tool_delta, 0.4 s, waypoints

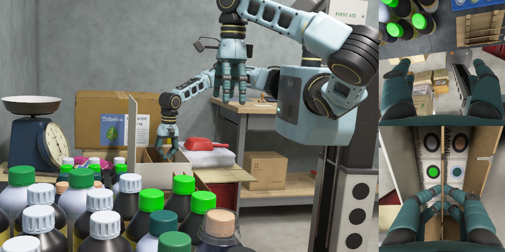R -71 398 1511, -2 100 -1, -97 -2 -25, 0, tips 19 -5 130, 19 8 130, -19 7 130, -19 -6 130. L 99 89 936, 0 100 0, -10 0 99, 112, tips 19 66 131, 19 -66 131, -19 -66 131, -19 66 131. Base. Camera 1226, 1 18 98, 100 -6 0

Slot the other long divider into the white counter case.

R510503470500499500510t500492500i500507500m500507500r500492500 L500500500 B500500500
